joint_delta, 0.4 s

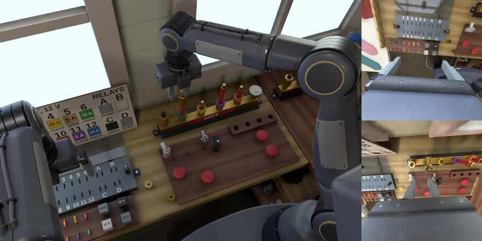R joints -29 45 4 68 -20 79 37, 509 17 221, 0 0 -100, 2 -100 0, 32. L joints 1 -5 -8 102 -21 80 -6, 337 350 278, 0 0 -100, 0 -100 0, 110. Torso joints 497. Base. Camera 38 193 884, 49 -19 -85, -35 -94 1

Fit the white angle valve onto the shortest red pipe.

R443521512613492395557500 L500501500499500500500500 B500500500
